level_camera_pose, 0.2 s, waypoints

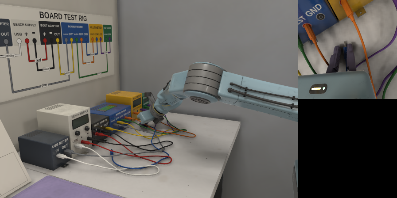R -17 377 1083, -51 71 49, 69 0 73, 18. Base. Camera 393, 0 24 97, 100 0 0
R496594521449571549569500573018 B500500500

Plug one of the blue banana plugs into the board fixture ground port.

R497594520448571548568500573021
